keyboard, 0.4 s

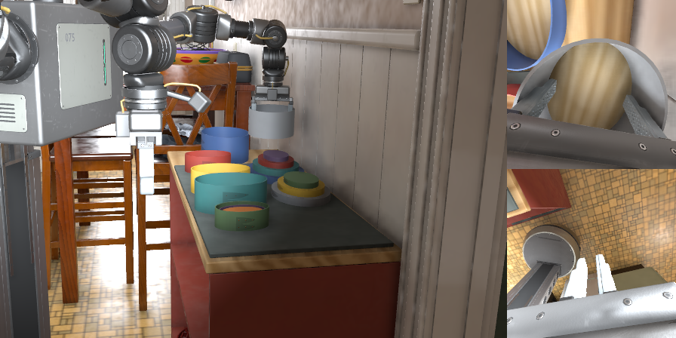R -161 245 897, 0 100 0, 16 0 -99, 15. L 67 305 1927, 0 100 0, 100 0 -6, 103. Base. Camera 451, 1 23 97, 100 -2 0

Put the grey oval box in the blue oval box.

L> z3 B 0 0 0.7
